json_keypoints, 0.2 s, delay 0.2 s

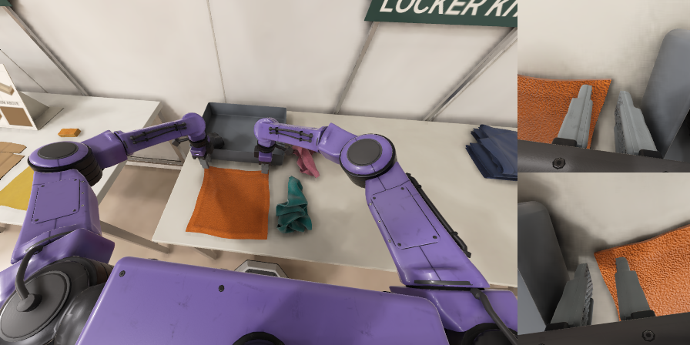R 552 33 851, -8 0 -100, -100 -1 8, 27. L 547 295 851, -8 0 -100, 100 1 -8, 27. Base. Head 7 57. Camera 120 9 1484, 54 7 -84, 12 -99 0
{"right": {"points": [561.0, 33.2, 970.6, 575.1, 33.3, 849.1, 528.3, 32.6, 852.7]}, "left": {"points": [556.7, 294.8, 970.2, 570.6, 295.2, 848.7, 523.9, 294.5, 852.4]}, "base": [0.0, 0.0, 0.000], "head": [0.121, 0.999]}

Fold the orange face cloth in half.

{"right": {"points": [547.5, 32.7, 1002.2, 572.3, 32.4, 882.0, 520.9, 32.5, 882.4]}, "left": {"points": [543.6, 293.9, 1001.9, 568.2, 294.2, 881.7, 516.9, 294.3, 882.2]}, "head": [0.120, 0.999]}
